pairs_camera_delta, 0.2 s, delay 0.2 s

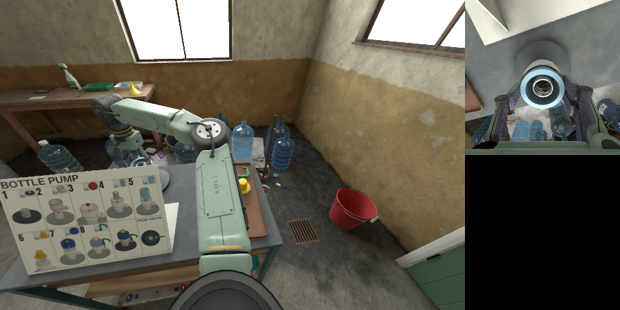R -387 35 651, 0 76 65, -99 -10 12, 71. Base. Camera 584, 0 -76 -65

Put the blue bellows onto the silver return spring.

position x=+0 y=+0 z=+0 rotation rx=-0.1 ry=-0.1 rz=+0.0 grip=+15 | base forward=+0 left=+0 turn_left=+0.0
